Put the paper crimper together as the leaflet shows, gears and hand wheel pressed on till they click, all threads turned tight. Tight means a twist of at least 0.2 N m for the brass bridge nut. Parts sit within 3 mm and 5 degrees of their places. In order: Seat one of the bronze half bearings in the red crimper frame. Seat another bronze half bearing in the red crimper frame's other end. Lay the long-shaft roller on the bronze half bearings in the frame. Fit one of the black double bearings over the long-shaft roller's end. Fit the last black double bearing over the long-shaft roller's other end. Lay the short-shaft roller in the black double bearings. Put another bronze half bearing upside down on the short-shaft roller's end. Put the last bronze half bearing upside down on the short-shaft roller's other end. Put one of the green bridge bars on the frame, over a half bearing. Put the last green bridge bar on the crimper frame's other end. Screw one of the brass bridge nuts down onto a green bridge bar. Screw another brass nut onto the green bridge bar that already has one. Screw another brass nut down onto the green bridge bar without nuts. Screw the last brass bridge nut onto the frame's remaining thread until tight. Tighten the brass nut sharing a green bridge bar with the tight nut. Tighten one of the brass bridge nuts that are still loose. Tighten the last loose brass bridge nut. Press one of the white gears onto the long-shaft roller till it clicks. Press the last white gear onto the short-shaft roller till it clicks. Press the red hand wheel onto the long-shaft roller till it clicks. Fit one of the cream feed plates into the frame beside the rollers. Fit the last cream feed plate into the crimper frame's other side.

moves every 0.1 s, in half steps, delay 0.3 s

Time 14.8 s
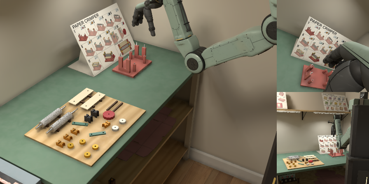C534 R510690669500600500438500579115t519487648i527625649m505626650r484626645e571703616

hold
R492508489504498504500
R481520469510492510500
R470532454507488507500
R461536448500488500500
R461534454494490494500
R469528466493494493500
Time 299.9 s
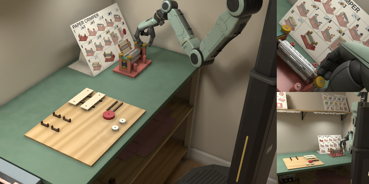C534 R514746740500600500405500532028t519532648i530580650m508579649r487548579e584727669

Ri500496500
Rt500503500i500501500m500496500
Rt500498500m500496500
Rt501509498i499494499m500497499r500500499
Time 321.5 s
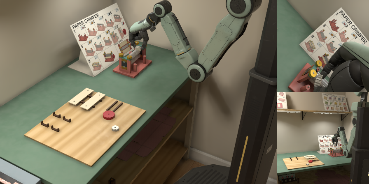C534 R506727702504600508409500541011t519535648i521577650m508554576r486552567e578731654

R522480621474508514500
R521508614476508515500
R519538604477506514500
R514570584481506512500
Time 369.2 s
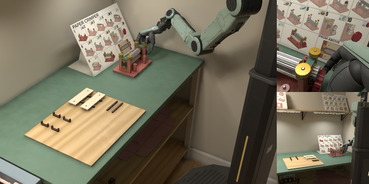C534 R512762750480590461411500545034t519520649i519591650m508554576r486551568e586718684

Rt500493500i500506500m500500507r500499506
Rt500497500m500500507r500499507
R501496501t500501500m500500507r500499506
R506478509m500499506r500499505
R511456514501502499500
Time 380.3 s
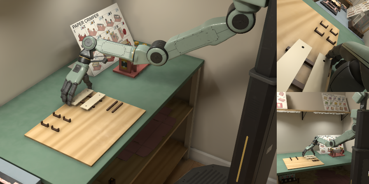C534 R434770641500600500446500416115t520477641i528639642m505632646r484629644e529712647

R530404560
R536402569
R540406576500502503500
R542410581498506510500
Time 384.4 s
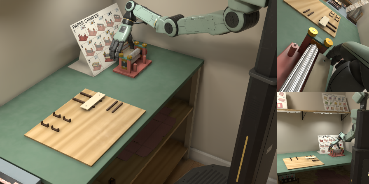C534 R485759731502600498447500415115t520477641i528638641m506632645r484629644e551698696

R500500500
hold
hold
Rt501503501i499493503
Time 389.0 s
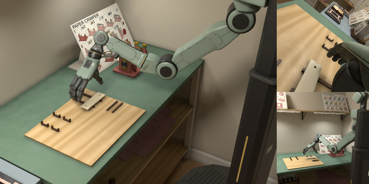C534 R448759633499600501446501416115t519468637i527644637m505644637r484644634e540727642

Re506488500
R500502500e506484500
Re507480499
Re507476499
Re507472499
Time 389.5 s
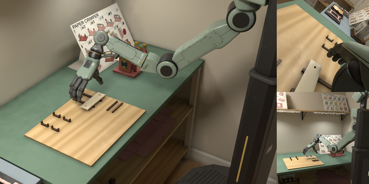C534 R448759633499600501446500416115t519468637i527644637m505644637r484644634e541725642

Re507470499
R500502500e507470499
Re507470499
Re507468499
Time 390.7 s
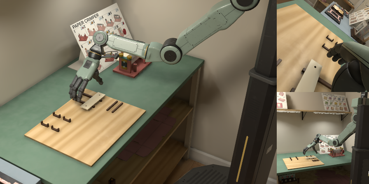C534 R448760633500600501446501416115t519468637i527644637m505644637r484644634e544702641

Re499462501
R501498501e500470500
Re500478500
hold
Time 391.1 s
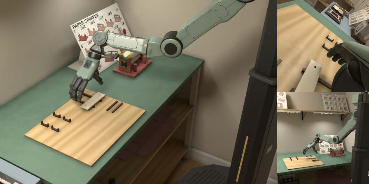C534 R448760633500600501446500416115t519468637i527644637m505644637r484644634e543694641

Re500492500
hold
hold
hold
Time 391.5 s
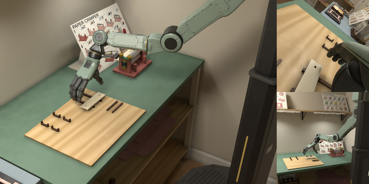C534 R448760633499600501446500416115t519468637i527644637m505644637r484644634e543691641

R500498500
hold
R500502500
R503524497
R507548496t500501501i500499501m500499501r500498501
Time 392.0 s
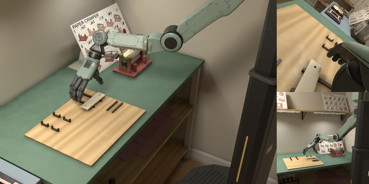C534 R448759633499600501446500416115t519468637i527644637m505644637r484644634e543690641

R507554496t500505503i500495504m500495504r500495504
R503544497t500509505i500492506m500492506r500492506
R501526499t500510506i500494504m500490507r500495504
Ri500494504m500495504r500495504
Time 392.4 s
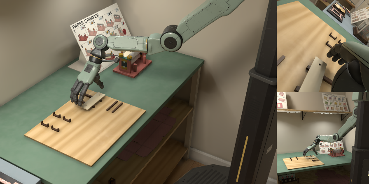C534 R449767633500600501446501416115t519469637i527643637m505644638r484644634e543690641

Rt500499500i500498501m500500499r500495503
Rt500498498i500496502m500500499r500495503
Rt501503500i500493502m500499499
Rt500508502i500492503m500497501
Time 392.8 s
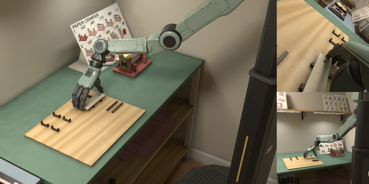C534 R449771632499600501446500416115t519474641i527638642m505636644r484637640e541688641

Ri499494502
Rt500510503i499490505m500494503r500497502
R500498500t500508503i499489505
R501478501500502500500t500507502
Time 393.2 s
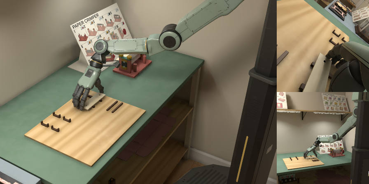C534 R449771632499600501446500416115t520475640i528637642m505636643r484632642e541689641

R506454503500504500500i499487505
R517446506500510500500m501499500
R527452508499516499500
R534460509499518499500
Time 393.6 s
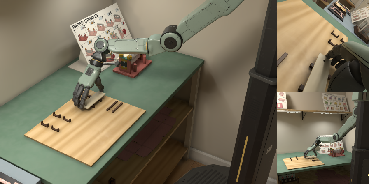C534 R449766632499600501445500416115t520477641i528639642m504632646r484629644e545692641

R534462509500518500500
R539460512501522499500
R545456515500526497500
R548454515499528499500
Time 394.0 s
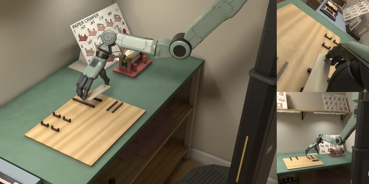C534 R456757634499600500435499424115t520477641i528639642m505632645r484629644e556700639

R552456519499534499500
R557458528499542499500
R560460536499550499500
R557472545501554499500
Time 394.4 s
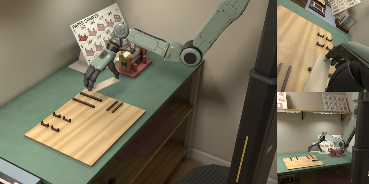C534 R465748637499600500422499438115t520477641i528639642m505632645r484629644e566706637

R551486550501558499500
R546496553499560499500
R544500555500560497500t499507502i498487505m502500500
R543500556501560499500
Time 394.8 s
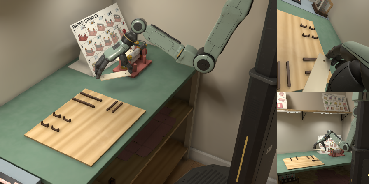C534 R479740648499600500402499478115t520477641i528639642m505632645r484629644e585713633

R543500556501560499500
R544502557501560499500
R543502556501560499500
R543500556501560499500
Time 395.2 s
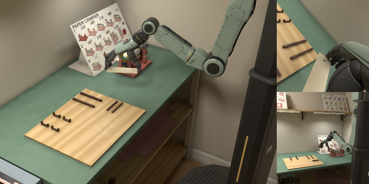C534 R489740660500600500403500524115t519478641i528639642m505632645r484629644e595716630

R543500556501560499500
R543502556501560499500
R543502556501560499500
R543500556501560499500
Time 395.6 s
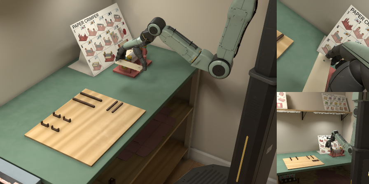C534 R499740672500600499424500565115t519478641i528639642m505632645r484629644e599716629

R543500556501560499500
R543500556501560499500
R541502557501560499500
R533508560500560497500
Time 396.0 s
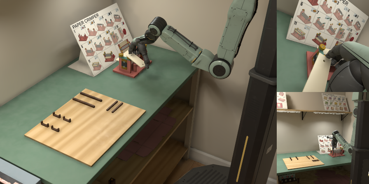C534 R509740684499600499461500592115t519478641i528639642m505632645r484629644e599716629

R524516563501560496500
R510528568503560497500
R499540574501560499500
R490542571501554499500t500506501i497485505m501500499
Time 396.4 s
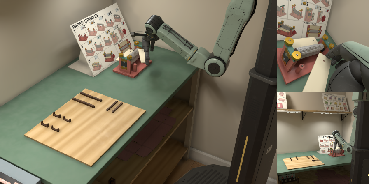C534 R517742697500600499506501600115t519478641i528639642m505632645r484629644e592715633

R489542561501546499500
R489540541500530500500
R494534520500516500500
R498518507
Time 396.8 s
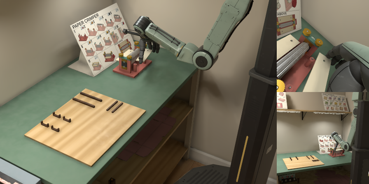C534 R516750711500600500542500591115t520478641i528639642m505632645r484629644e582712640

R500504503
hold
hold
R490504504503500500500
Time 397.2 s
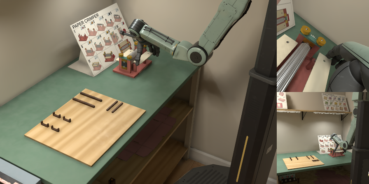C534 R515756715500600499552500585115t520477641i528639642m505632644r484629644e576709644

R481508507504500501500
R477508508503500503500
R481508507503500503500
R490506504
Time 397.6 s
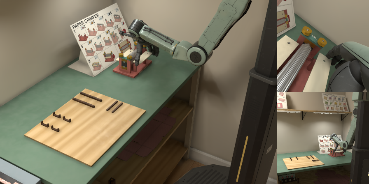C534 R513757716500600501552499585115t520477641i528639642m505632644r484629644e575709645

R496500501501500501500
hold
hold
hold
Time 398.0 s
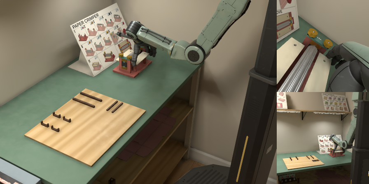C534 R510758717498600502552499585115t520477641i528639642m505632644r484629644e573708645

R500504500
R500508500
R500508500
R500508500
R500508500
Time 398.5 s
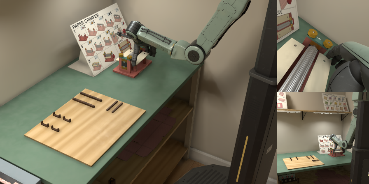C534 R510758717498600502552499585115t520477641i528639642m505632644r484629644e574708645

R500506500
R500504500
hold
hold
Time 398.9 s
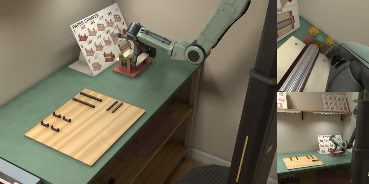C534 R510760717498600502552499585115t520477641i528639642m505632644r484629644e574708645

R500500500501500501500t503505502i499488504
Rt498502501i499496502m501500500
R500500500501500501500t499500500i500501500m500501500
Rt499499499m500501499r500501499
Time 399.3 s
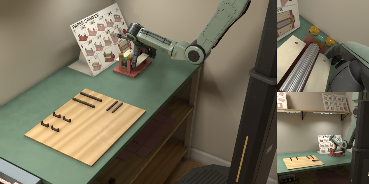C534 R510761717498600503552499585115t520477641i528639642m505632644r484629644e574708645

Rt499499499i500500499m500501499r500502499
Rt498499499i500500499m500502499
Rt499497498i499502497m501504497r500504498
Rt499492496i499506494m501510493r500508494
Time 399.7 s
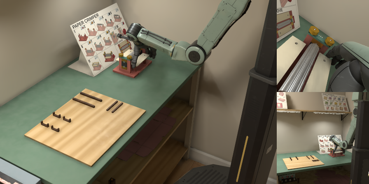C534 R510761717497600503552499585115t519476640i528641641m505633644r484630643e574708645

Rt502493497i499505495m501512492r500511492
Ri500502498m501511494r500511492
R503496500m500504498
R513480493499500499500i500498501m500499501r500504497
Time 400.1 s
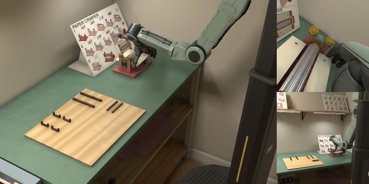C534 R510761717497600503552499585115t518469637i527646635m505642638r484638638e574708645

R521458488
R521440488499500499500
R519432490
R511442495
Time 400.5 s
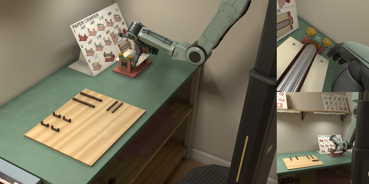C534 R512756716498600503552499585115t520468636i527644636m506645636r484645633e576709644

R506458497
R503478500
hold
R500500500
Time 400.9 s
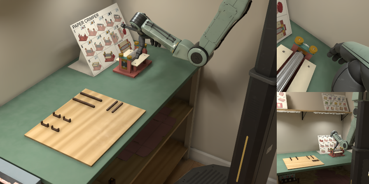C534 R515743714498600503552499585115t520468636i527644636m506645637r484646633e576709644

hold
R500496500
R504474496
R507454493
R509450492
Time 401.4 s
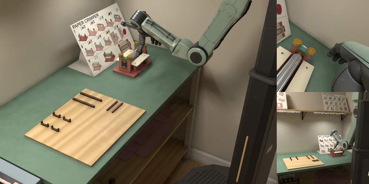C534 R515742714498600502552499585115t520468636i527644636m506645637r484646633e576709644

R509460494
R504478496
hold
hold
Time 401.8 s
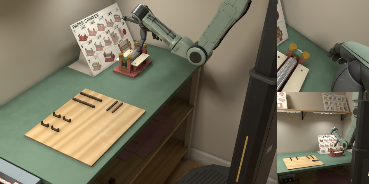C534 R517733712498600503552499585115t520468636i527644636m506644637r484646633e575709644

hold
hold
hold
hold
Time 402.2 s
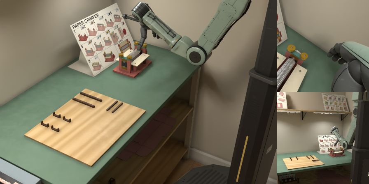C534 R517732712498600502552499585115t520468636i527644636m506644637r484646633e575709644

hold
hold
hold
hold
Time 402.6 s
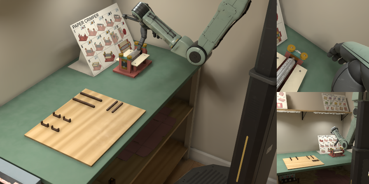C534 R517732712498600502552499585115t520468636i527644636m506644637r484646633e575709644

hold
hold
hold
hold
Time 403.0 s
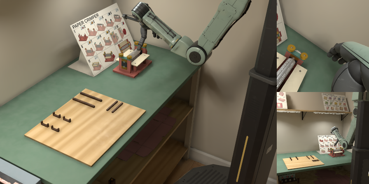C534 R517732712498600502552499585115t520468636i527644636m506644637r484646633e575709644

done
